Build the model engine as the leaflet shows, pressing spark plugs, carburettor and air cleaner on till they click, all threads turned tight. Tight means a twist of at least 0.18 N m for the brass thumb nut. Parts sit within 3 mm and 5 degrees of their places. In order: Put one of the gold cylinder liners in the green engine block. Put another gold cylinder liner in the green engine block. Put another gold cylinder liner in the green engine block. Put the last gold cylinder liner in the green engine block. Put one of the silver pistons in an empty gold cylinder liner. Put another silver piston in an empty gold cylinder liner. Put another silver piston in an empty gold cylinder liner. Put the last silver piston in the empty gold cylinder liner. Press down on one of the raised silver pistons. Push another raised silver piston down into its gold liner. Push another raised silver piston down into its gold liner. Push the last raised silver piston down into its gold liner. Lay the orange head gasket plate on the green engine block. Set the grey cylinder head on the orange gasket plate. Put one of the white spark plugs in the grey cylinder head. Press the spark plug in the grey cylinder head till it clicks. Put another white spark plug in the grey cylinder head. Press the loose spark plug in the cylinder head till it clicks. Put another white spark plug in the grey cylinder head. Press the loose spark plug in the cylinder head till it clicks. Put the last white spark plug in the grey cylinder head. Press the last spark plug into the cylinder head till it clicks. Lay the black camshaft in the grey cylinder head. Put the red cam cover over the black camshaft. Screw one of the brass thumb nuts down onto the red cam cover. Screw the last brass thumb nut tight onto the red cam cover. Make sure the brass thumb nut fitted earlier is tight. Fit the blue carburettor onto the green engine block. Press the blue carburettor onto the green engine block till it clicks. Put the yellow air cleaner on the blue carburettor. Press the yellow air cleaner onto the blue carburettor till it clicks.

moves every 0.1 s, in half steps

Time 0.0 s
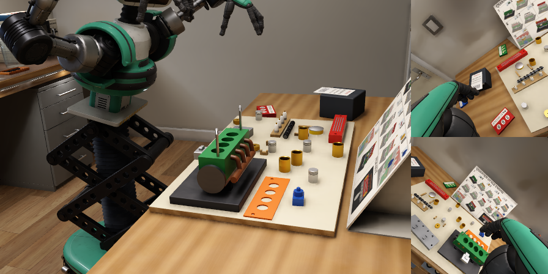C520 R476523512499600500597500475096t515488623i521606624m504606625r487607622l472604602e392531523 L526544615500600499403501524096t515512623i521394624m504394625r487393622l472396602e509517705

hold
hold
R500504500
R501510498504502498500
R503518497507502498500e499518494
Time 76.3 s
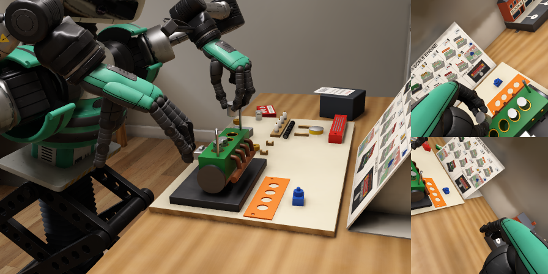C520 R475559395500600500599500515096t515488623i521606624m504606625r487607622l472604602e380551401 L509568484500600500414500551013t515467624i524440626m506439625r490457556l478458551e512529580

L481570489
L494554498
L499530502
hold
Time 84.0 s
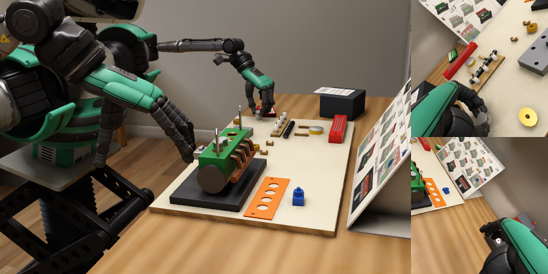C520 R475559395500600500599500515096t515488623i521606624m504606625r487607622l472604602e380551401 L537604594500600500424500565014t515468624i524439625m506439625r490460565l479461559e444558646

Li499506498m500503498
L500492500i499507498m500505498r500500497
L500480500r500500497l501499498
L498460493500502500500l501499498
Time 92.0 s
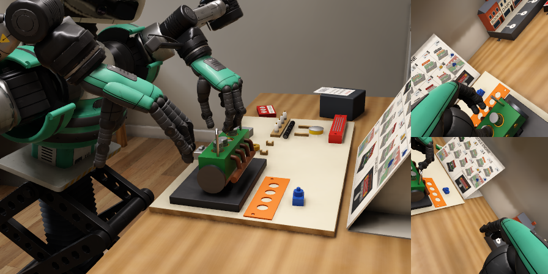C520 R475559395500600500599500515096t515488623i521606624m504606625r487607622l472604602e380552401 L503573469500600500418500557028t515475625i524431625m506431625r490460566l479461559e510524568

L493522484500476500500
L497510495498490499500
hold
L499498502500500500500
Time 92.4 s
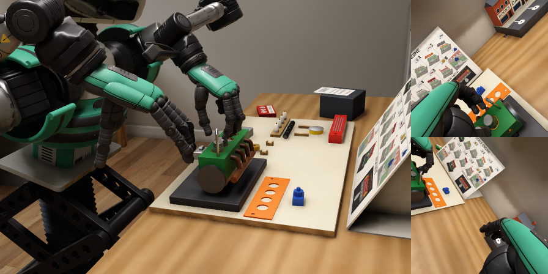C520 R475559395500600500599500515096t515488623i521606624m504606625r487607622l472604602e380552401 L502575468500600499414501551028t515475625i524431625m506431625r490460566l479461559e509523562

hold
L504494498500494500500
L514486496500486500500
L519490493500480500500
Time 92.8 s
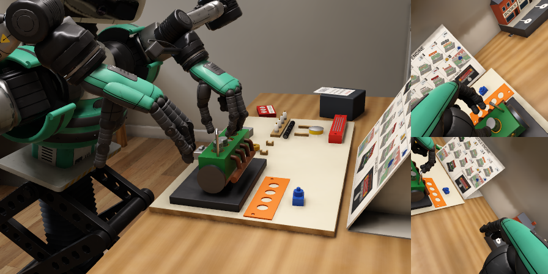C520 R475559395500600500599500515096t515488623i521606624m504606625r487607622l472604602e380552401 L504573467500600499410500545028t515475625i524431625m506431625r490460566l479461559e509523561

L520508491502476501500
L514518493500480500500
L507512498
hold
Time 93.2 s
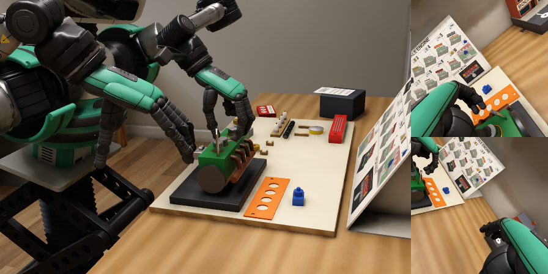C520 R475559395500600500599500515096t515488623i521606624m504606625r487607622l472604602e380552401 L507576466500600500406500534028t515475625i524431625m506431625r490460566l479461559e508523557

hold
hold
hold
L500504500
L500506500
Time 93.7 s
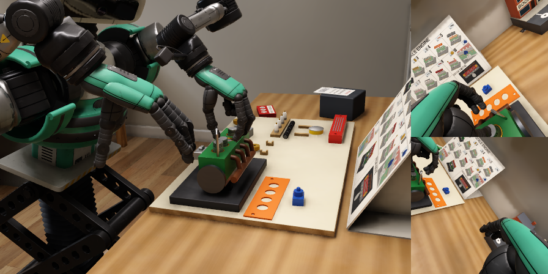C520 R475559395500600500599500515096t515488623i521606624m504606625r487607622l472604602e380552401 L507576466500600499406500534028t515475625i524431625m506431625r490460566l479461559e508523558

L500508500e498498499
L497510500e498498499
L499510502e500500500
L500514500
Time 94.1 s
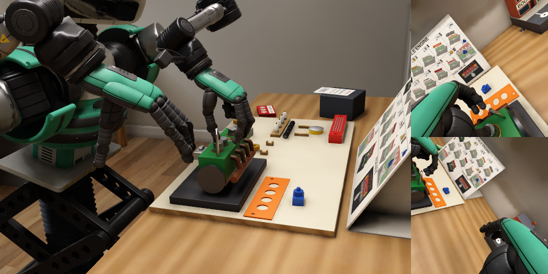C520 R475559395500600500599500515096t515488623i521606624m504606625r487607622l472604602e380552401 L507577466500600499406500534028t515474624i524431625m506431625r490460566l479461559e508523558

L500518500t500501500
L502522501503500500500
L502524501
L502524501
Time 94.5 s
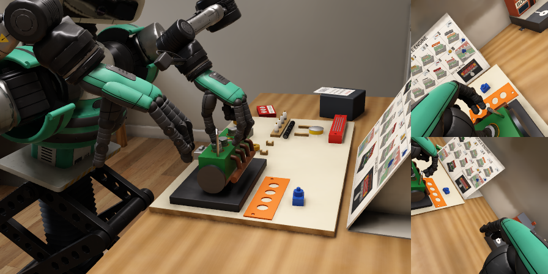C520 R475559395500600500599500515096t515488623i521606624m504606625r487607622l472604602e380552401 L506578466500600500406500535031t515478624i524431625m506431625r490460566l479461559e508524557

L503528503t500497500
L504532501
L504536501
L504542501t500497500
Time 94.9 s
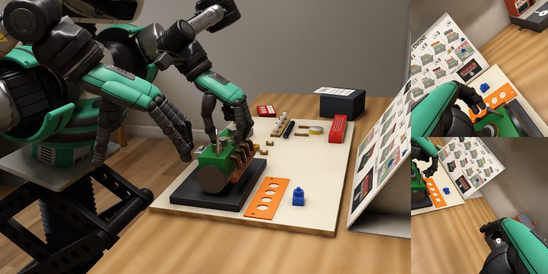C520 R475559396500600500599500515096t515488623i521606624m504606625r487607622l472604602e380552401 L506579466499600499406499535030t514477624i524431625m506431625r490460566l479461559e508524557

L506502499501500498500t501497500
Lt501496501
R504500498 Lt500498501
Lt500499500
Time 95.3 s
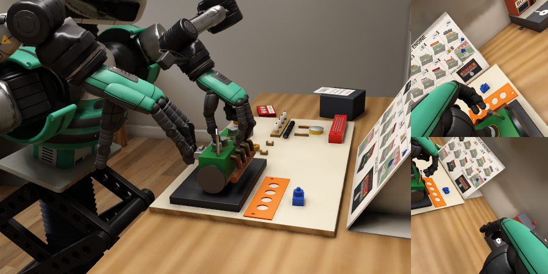C520 R476560395500600500599500515096t515488623i521606624m504606625r487607622l472604602e380552401 L507578466498600500406498535029t515476625i524431625m506431625r490460566l479461559e508524557

hold
hold
L502486501
L500466503
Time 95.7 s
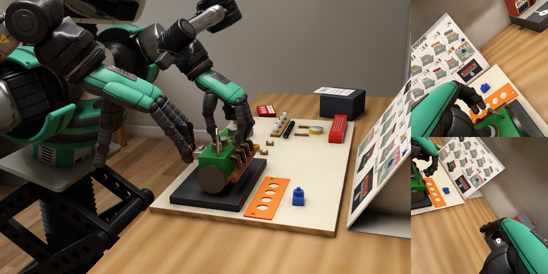C520 R475560395500600500599500515096t515488623i521606624m504606625r487607622l472604602e380552401 L507577466499600500406499535028t515475624i524431625m506431625r490460566l479461559e508524557

L495448503500500497500
L489444504e486470507
L485454506t500501500e488474505
L485468506
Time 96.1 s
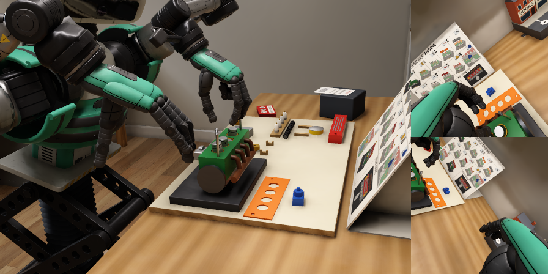C520 R475559395500600500599500515096t515488623i521606624m504606625r487607622l472604602e380552401 L505567467500600500406500535028t515475624i524431625m506431625r490460566l479461559e506519558

L492486504
L499496502
hold
hold
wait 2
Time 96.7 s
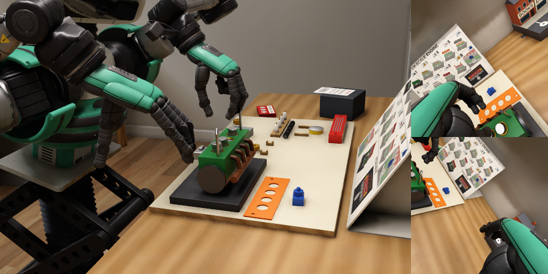C520 R475559395500600500599500515096t515488623i521606624m504606625r487607622l472604602e380552401 L504565467500600500406500535029t515476624i524431625m506431625r490460566l479461559e506518559

hold
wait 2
L507510511
L516520521
L525536529
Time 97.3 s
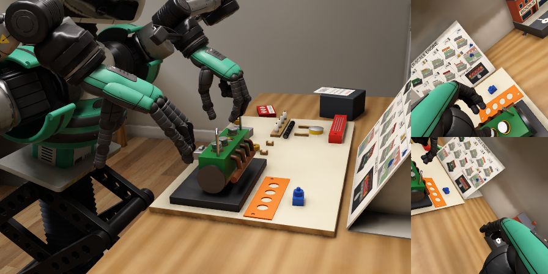C520 R475560395500600500599500515096t515488623i521606624m504606625r487607622l472604602e380552401 L505567470500600500406500535029t515476624i524431625m506431625r490460566l479461559e507519561

L527548530
L519548521500500503500
L508538509
L500522503
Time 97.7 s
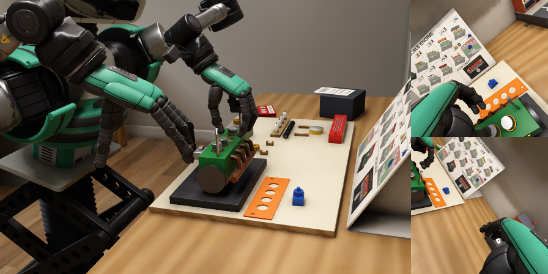C520 R475560395500600500599500515096t515488623i521606624m504606625r487607622l472604602e380552401 L510577474499600500406499535029t515476624i524431625m506431625r490460566l479461559e510524565

hold
hold
hold
L500500500
L501504498
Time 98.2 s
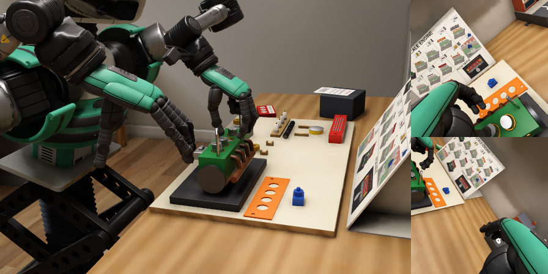C520 R475560395500600500599500515096t515488623i521606624m504606625r487607622l472604602e380552401 L510578474499600500406499535029t515476624i524431625m506431625r490460566l479461559e510525565

L503508500
L502510501
L500510500
L500514500
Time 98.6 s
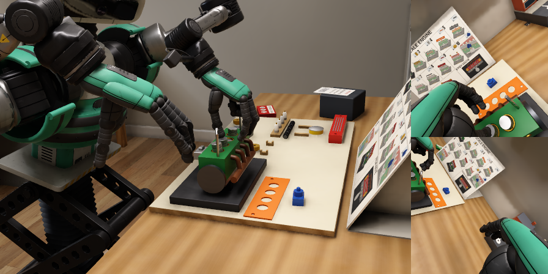C520 R475559395500600500599500515096t515488623i521606624m504606625r487607622l472604602e380552401 L510579474499600500406499535030t515476624i524431625m506431625r490460566l479461559e510525565

L500518500t500499500e498498496
L502520501e498498496
L502520501e501504498
L502522501
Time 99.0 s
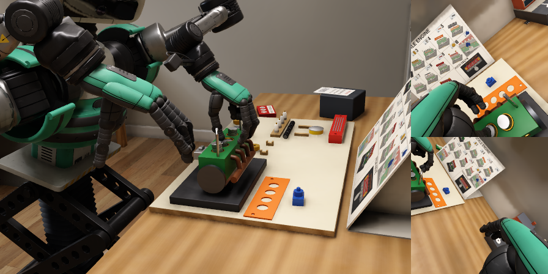C520 R475560395500600500599500515096t515488623i521606624m504606625r487607622l472604602e380552401 L510581474499600500406499535030t514476624i524431625m506431625r490460566l479461559e510525565

L502522501t501497501
L500520500
L500522500
L500522500
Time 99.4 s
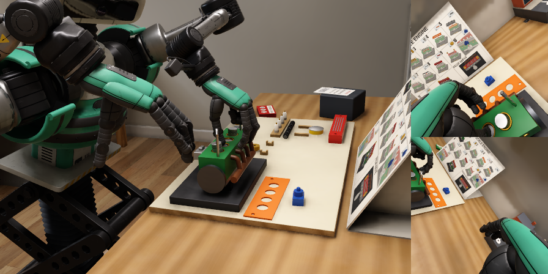C520 R475559395500600500599500515096t515488623i521606624m504606625r487607622l472604602e380552401 L510583474499600500406499535029t514476625i524431625m506431625r490460566l479461559e511526565

L502524501t502497500
L502528501
L502534501
L503502500t502498500
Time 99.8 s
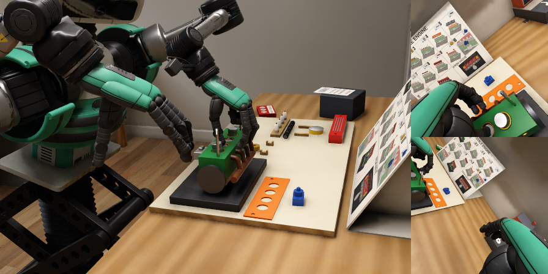C520 R475559396500600500599500515096t515488623i521606624m504606625r487607622l472604602e380552401 L509583474498600500406498535027t514474625i524431625m506431625r490460566l479461559e511527565

Lt503498500
Lt501500500
Lt500501500
Lt499502500
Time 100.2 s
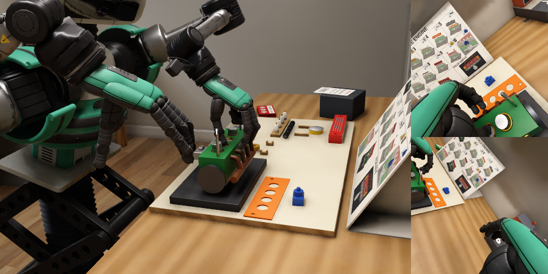C520 R475559395500600500599500515096t515488623i521606624m504606625r487607622l472604602e380552401 L510583474499600500406499534026t516473625i524431625m506431625r490460566l479461559e511527565

hold
L499492502t499503500
L499474502
L496454502
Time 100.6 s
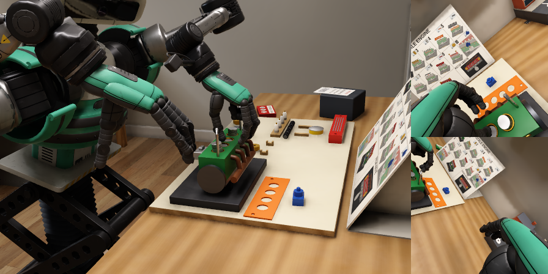C520 R475560395500600500599500515096t515488623i521606624m504606625r487607622l472604602e380552401 L510579474499600500406499534029t515476625i524431625m506431625r490460566l479461559e511526565

L492444504
L488448505e489476504
L485462506e489476504
L486478504t500499500e493486502
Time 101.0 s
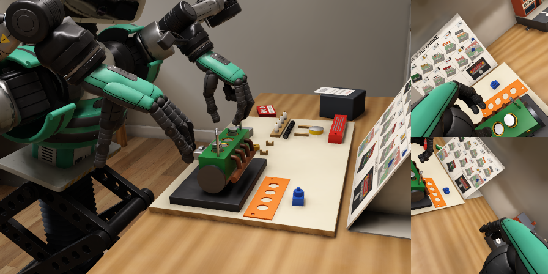C520 R475559395500600500599500515096t515488623i521606624m504606625r487607622l472604602e380552401 L507570475499600500406500535029t515476624i524431625m506431625r490460566l479461559e508521566

L493490502
hold
hold
hold
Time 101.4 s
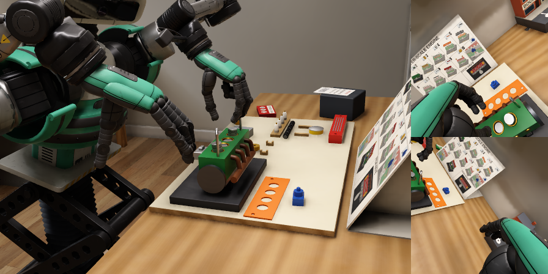C520 R475559395500600500599500515096t515488623i521606624m504606625r487607622l472604602e380552401 L507569475499600500406499535028t516475625i524431625m506431625r490460566l479461559e508520566

L507506516500508500500
L519512534500516500500
L530518551498526499500
L537524559498532499500
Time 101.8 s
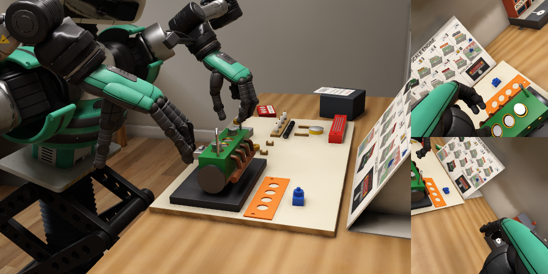C520 R475560395500600500599500515096t515488623i521606624m504606625r487607622l472604602e380552401 L512572483500600500412500548028t516475625i524431625m506431625r490460566l479461559e510524576

L527530549500526500500
L515530528500516500500
L507518511500508500500
hold
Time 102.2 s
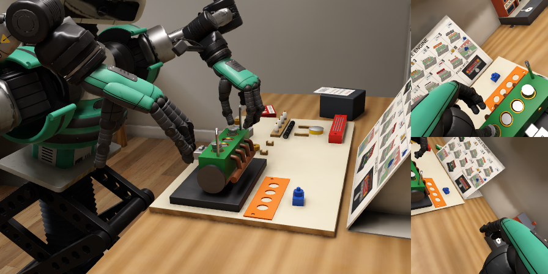C520 R475560395500600500599500515096t515488623i521606624m504606625r487607622l472604602e380552401 L515577489500600500418501557028t516475625i524431625m506431625r490460566l479461559e511530588

hold
hold
L500502500
L500504500
L500504500
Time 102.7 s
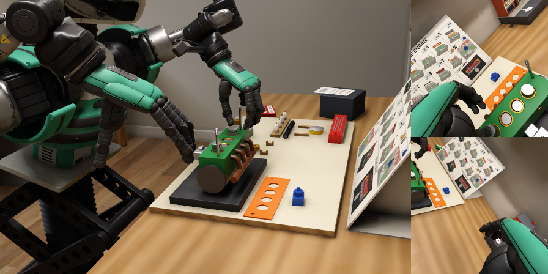C520 R475560395500600500599500515096t515488623i521606624m504606625r487607622l472604602e380552401 L515578489500600500418500557028t516475625i524431625m506431625r490460566l479461559e511531588

L500506500
L500510500
L500510500e498496499
L500512500
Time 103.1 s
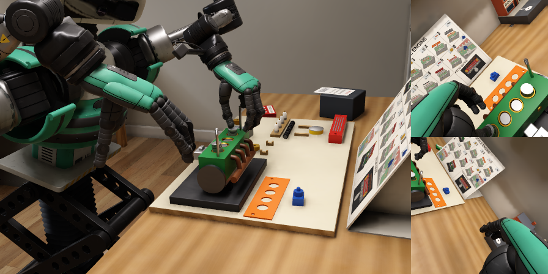C520 R475559395500600500599500515096t515488623i521606624m504606625r487607622l472604602e380552401 L515579489500600500418500557028t516475624i524431625m506431625r490460566l479461559e511530588

L502516501t499500500
L502518501
L502520501
L502522501
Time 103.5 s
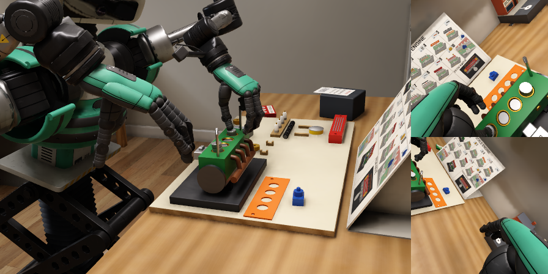C520 R475559395500600500599500515096t515488623i521606624m504606625r487607622l472604602e380552401 L515580489500600499418500557030t516477624i524431625m506431625r490460566l479461559e511531588

L502522501
L502522501t498498500
L502522501
L502522501t498498500
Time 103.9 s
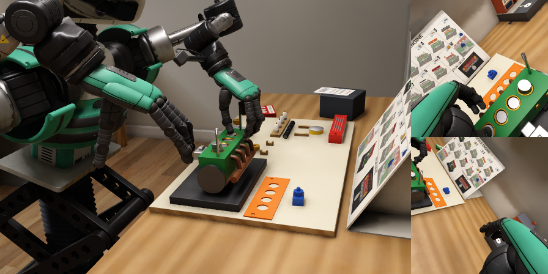C520 R475559395500600500599500515096t515488623i521606624m504606625r487607622l472604602e380552401 L515583488500600500418500557029t516476624i524431625m506431625r490460566l479461559e512532587

L502522501t498498500
L503522503
L503526503
L503530503t498498500
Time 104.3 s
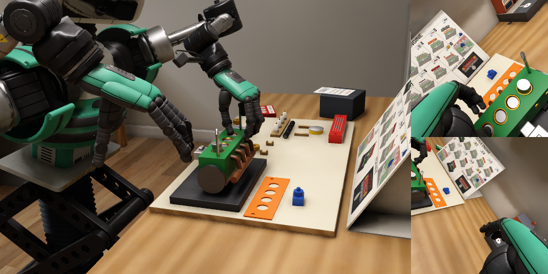C520 R475559395500600500599500515096t515488623i521606624m504606625r487607622l472604602e380552401 L515583488500600499418500557029t515475624i524431625m506431625r490460566l479461559e512532587

L504502498500500500500t498498500
L504502501
hold
Lt501500500
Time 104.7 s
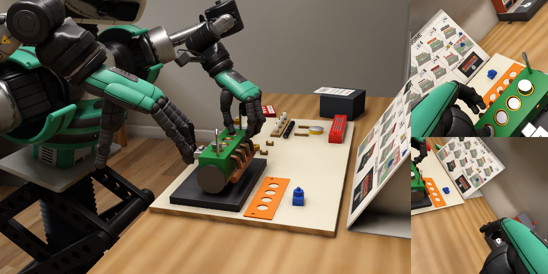C520 R475560395500600500599500515096t515488623i521606624m504606625r487607622l472604602e380552401 L515583488499600499418500557028t514474624i524431625m506431625r490460566l479461559e512533588

hold
L500502500501500498500
L500502500t500501500
L500488503t500502500
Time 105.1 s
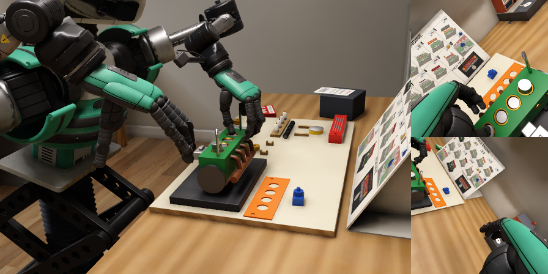C520 R475559395500600500599500515096t515488623i521606624m504606625r487607622l472604602e380552401 L515583489500600500418500557027t515474624i524431625m506431625r490460566l479461559e512532587

L500470503
L497452503
L493444505
L489452509e488474508
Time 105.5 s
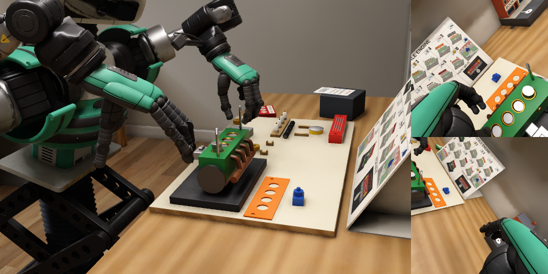C520 R475559395500600500599500515096t515488623i521606624m504606625r487607622l472604602e380552401 L514573490500600500418500557029t515476624i524431625m506431625r490460566l479461559e511530588

L487464513e489480509
L491480511
hold
hold
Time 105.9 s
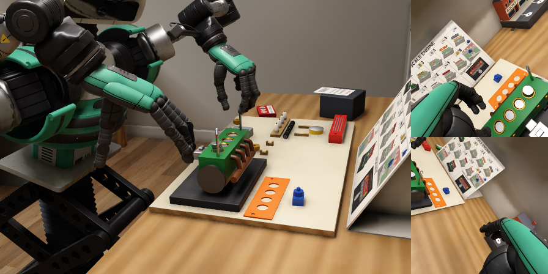C520 R475559395500600500599500515096t515488623i521606624m504606625r487607622l472604602e380552401 L513569491500600500418500557029t515476624i524431625m506431625r490460566l479461559e509527590

L495504481501498498500
L489508460
L484514438500496500500
L483516423500492500500
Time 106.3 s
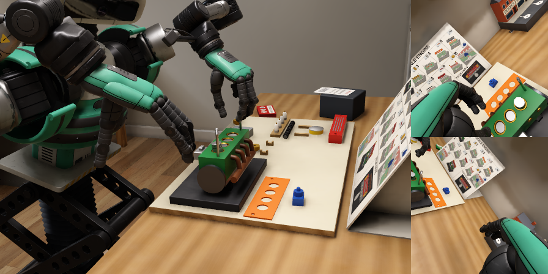C520 R475559395500600500599500515096t515488623i521606624m504606625r487607622l472604602e380552401 L511571483500600500417500556029t515476624i524431625m506431625r490460566l479461559e511526581

L483516418500492500500e497488407
L483518421498492499500e492490415
L486524442498494499500
L490528465
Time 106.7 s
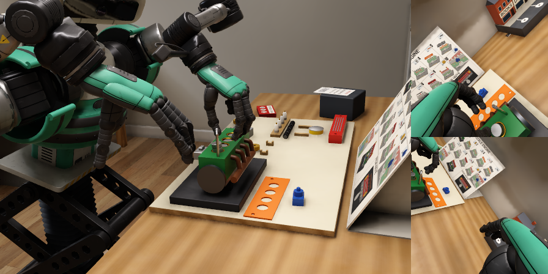C520 R475560395500600500599500515096t515488623i521606624m504606625r487607622l472604602e380552401 L507576466500600501414500551029t515476624i524431625m506431625r490460566l479461559e510525562

L496518486
hold
hold
hold
hold
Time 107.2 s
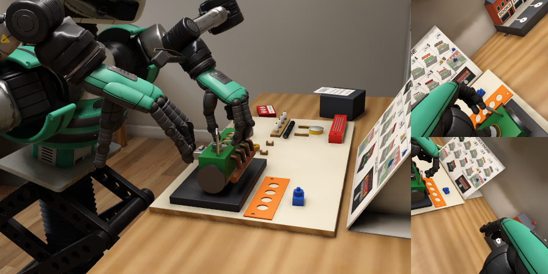C520 R475559395500600500599500515096t515488623i521606624m504606625r487607622l472604602e380552401 L507578465500600500414500551029t515476624i524431625m506431625r490460566l479461559e510526560

L500502500
L500504500
L498508499
L497512500
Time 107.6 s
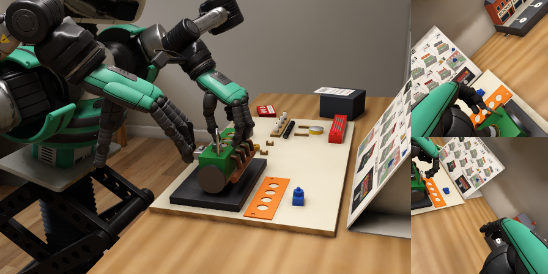C520 R475559395500600500599500515096t515488623i521606624m504606625r487607622l472604602e380552401 L507578465500600500414500551029t514475624i524431625m506431625r490460566l479461559e510526560

L499516502t501499501
L502520501
L503524500
L503530500t502501501
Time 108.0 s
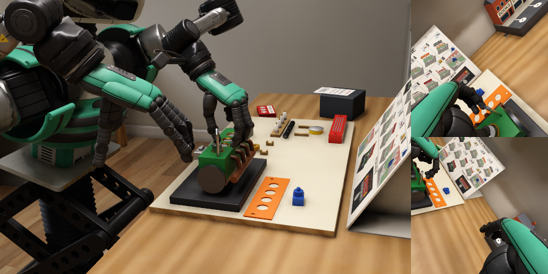C520 R475559396500600500599500515096t515488623i521606624m504606625r487607622l472604602e380552401 L506579465500600500414500551027t514474624i524431625m506431625r490460566l479461559e510526560

L500532500
L500532500t503502501
L500530500t503503501
L499530502
